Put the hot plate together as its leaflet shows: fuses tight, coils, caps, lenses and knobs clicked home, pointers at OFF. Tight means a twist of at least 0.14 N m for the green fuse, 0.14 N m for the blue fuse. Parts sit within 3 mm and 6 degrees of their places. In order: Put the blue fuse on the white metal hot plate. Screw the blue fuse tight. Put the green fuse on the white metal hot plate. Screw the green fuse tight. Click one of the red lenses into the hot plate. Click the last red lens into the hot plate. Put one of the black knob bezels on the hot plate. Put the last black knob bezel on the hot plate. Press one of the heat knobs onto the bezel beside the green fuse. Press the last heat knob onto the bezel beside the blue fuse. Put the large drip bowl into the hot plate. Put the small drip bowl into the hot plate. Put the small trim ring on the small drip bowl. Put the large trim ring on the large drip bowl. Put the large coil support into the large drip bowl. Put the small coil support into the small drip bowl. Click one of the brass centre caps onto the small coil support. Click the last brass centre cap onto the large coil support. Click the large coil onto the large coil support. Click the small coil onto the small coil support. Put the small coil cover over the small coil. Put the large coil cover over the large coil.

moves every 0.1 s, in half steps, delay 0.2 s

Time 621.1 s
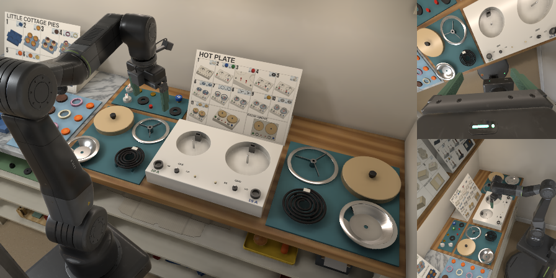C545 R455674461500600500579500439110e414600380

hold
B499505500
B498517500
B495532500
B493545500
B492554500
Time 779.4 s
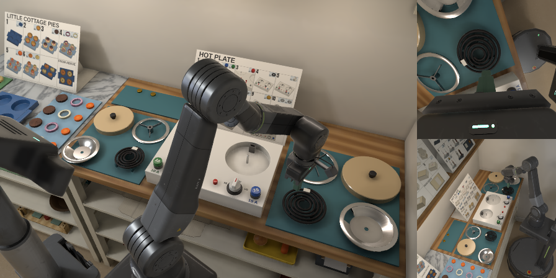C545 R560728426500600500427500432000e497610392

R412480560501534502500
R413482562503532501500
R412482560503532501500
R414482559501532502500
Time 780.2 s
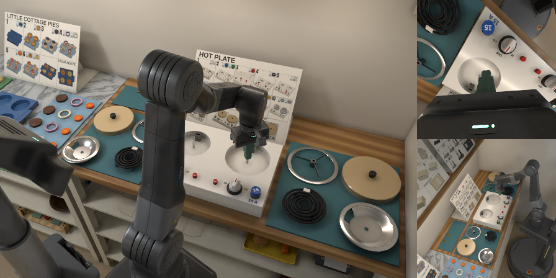C545 R525721451500600500404500471000e478606394

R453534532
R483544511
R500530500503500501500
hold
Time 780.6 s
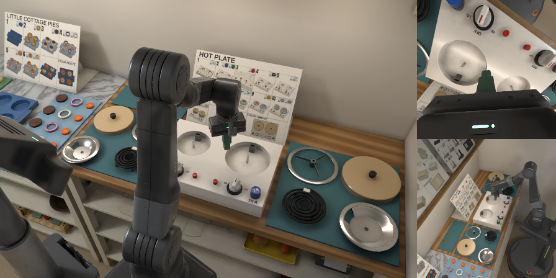C545 R512726460501600499402501478000e476607400

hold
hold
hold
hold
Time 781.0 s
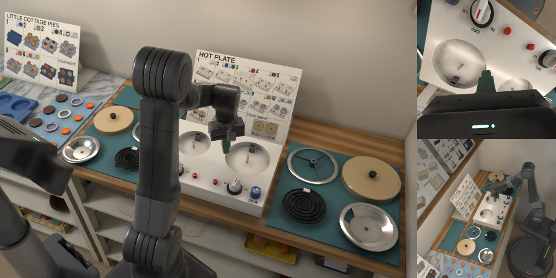C545 R513728460500600500402500478000e476608401

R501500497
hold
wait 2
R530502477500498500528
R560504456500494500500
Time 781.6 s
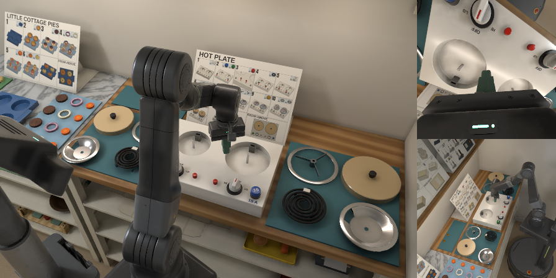C545 R513728460500600500402500478000e476608401

R580504441500484500500
R586504436500472500500
R588506436500466500500
R588506436499464498500
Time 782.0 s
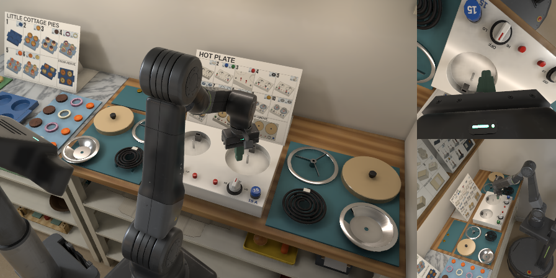C545 R528729449500600501406500467017e483608398

R588506436499462498500
R588506436499460498500
R588506436499462498500
R586506435499462498500
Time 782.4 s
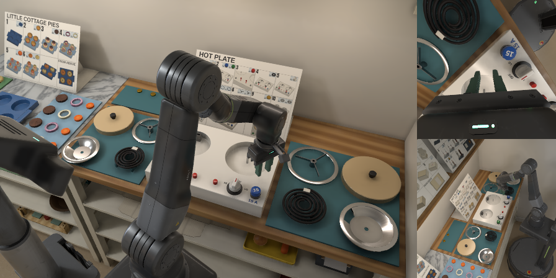C545 R547731436500600501418500442028e492609396

R586506435499462498500
R586506436497462499500
R589506438497462499500
R588506436500462500500
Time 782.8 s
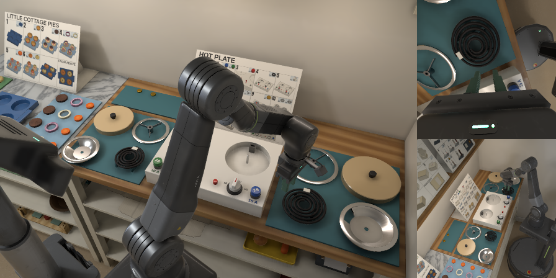C545 R566732422500600501438500422028e503612393

R586506436500462500500
R586506436499462498500
R585506437499462498500
R585504437499462498500
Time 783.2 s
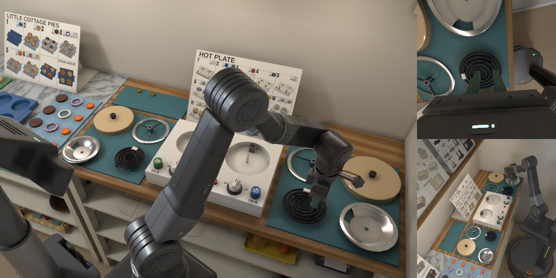C545 R585734408500600501462500408028e515617390

R586504436499462498500
R586506436499462498500
R586506436499464498500
R585508437499466498500
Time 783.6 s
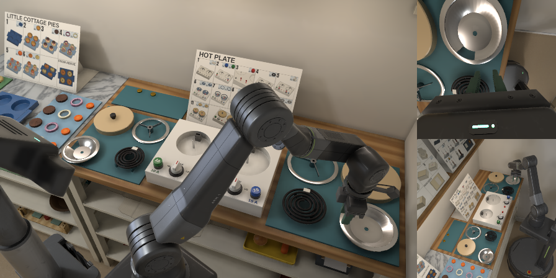C545 R606736393500600501493501400028e528624385

R581520439499476498500
R572534444499486498500
R545546467
R515548489500498500500
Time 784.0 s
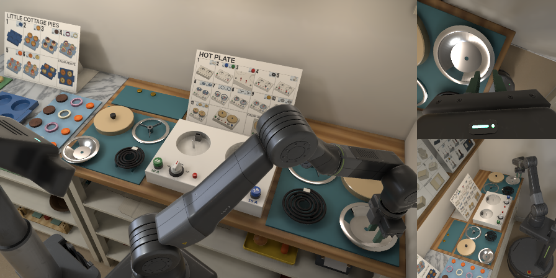C545 R623742381500600500508500400028e541635380

R498530501
R496510500499500498500
R497498499
hold
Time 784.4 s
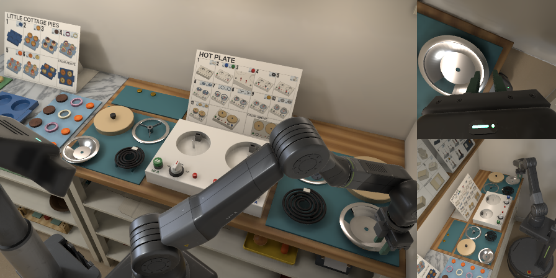C545 R624747380500600500509500400028e545639380

hold
hold
R496498502
R494496502
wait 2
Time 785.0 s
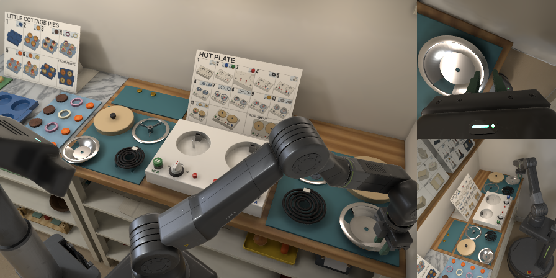C545 R624747381500600500509500400028e545639380

hold
R499508498
R502514499500502500500
R500516500
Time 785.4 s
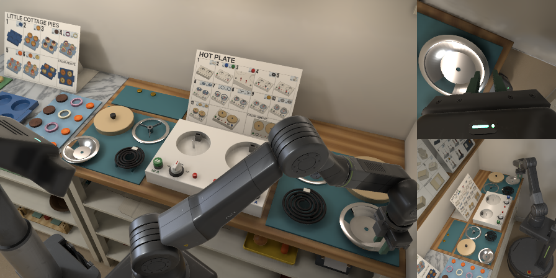C545 R624748381500600500509500400028e545639380

R498510501
R497506499
hold
hold
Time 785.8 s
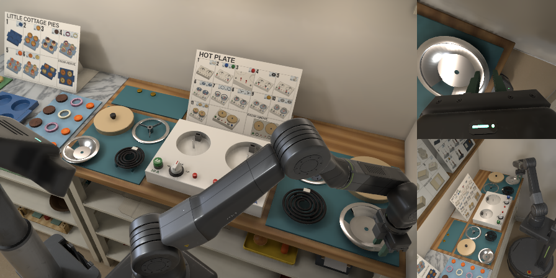C545 R624750381500600500508500400028e546641380

R498498501500500500472
hold
hold
hold
hold
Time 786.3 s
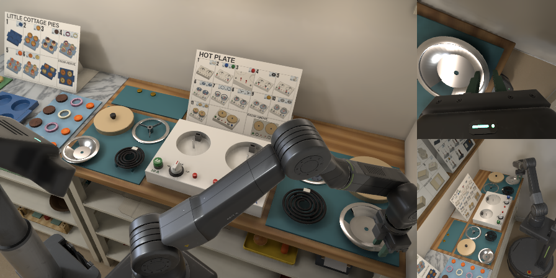C545 R624751381500600500508500400013e546641380

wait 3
R497492499
R497486499
R496480500
R496474500
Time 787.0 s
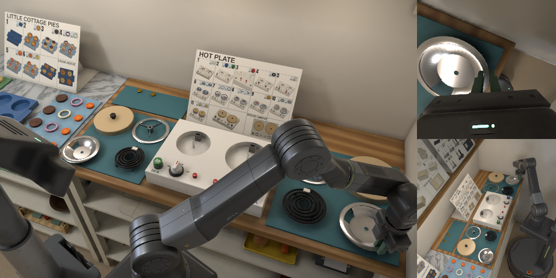C545 R624750381500600500508500400013e546641380

R498466501
R498462501
R497464499
R497468499
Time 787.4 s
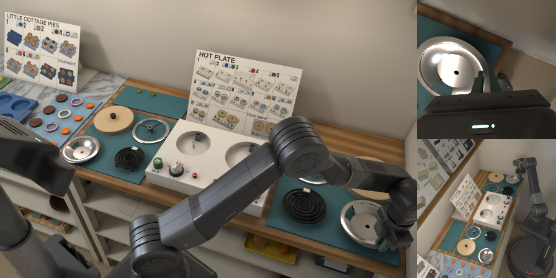C545 R624744381500600500508500400013e544638380

R497480499
hold
R498498501
hold
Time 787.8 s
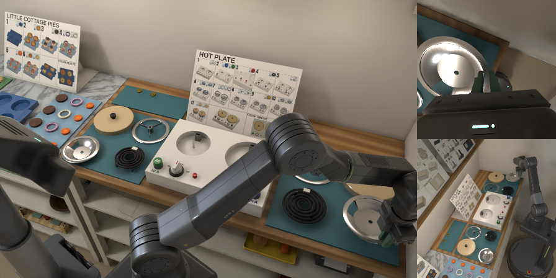C545 R624740381500600500508500400013e542636380

R496498502
R489496505502502499500
R480494510502506499500
R465490521500510500500
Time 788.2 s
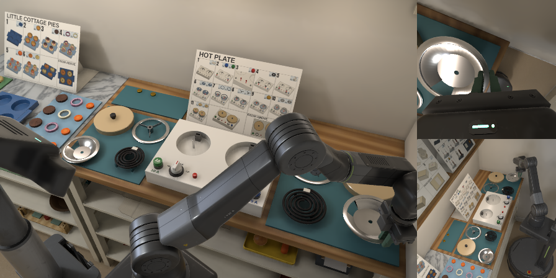C545 R624740381500600500507500400013e542636380

R449488534500516500500
R430484546500522500500
R414482555500526500500
R408480559502528499500
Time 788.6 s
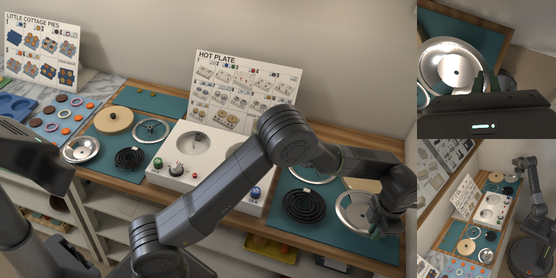C545 R612737389500600500493500400013e535630383

R408478561503528501500
R410478561501528502500
R410480561501528502500
R408480559503528501500
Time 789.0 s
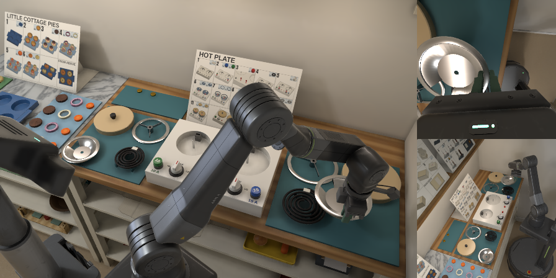C545 R592733403500600500472500404013e521620387

R408480559502528499500
R408482559500528500500
R410484561501528502500
R410488561503528501500
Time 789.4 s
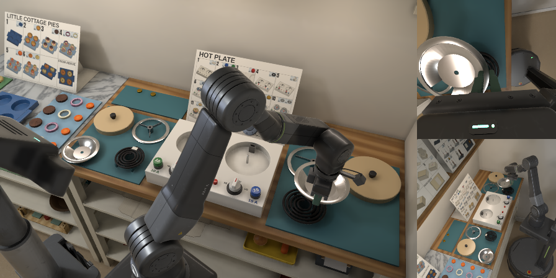C545 R573730415501600500453500412013e507613390

R410490559502528499500
R408494559500528500500
R410496561501528502500
R410498561503528501500
